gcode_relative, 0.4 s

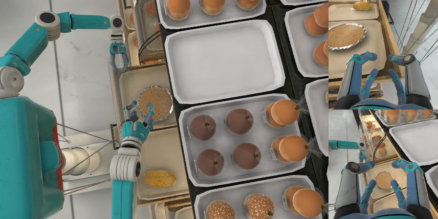R 489 91 454, 29 80 -52, 54 -58 -60, 53, tips 0 -33 123, 33 0 123, 0 33 123, -33 0 123. L 399 381 64, -11 -88 -47, -74 -25 63, 37, tips 0 24 123, 27 0 123, 0 -26 123, -27 0 123. Camera 530 -70 1310, 4 17 -98, 99 -17 1

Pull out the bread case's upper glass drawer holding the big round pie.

T1 G91 G1 X-0.4 Y0.0 Z0.2 A0.0 B0.0 C0.0 S52.8
T2 G91 G1 X-70.9 Y-0.4 Z0.8 A0.0 B0.0 C0.0 S41.2
T2 M100 (thumb) 0.0 2.4 -0.3
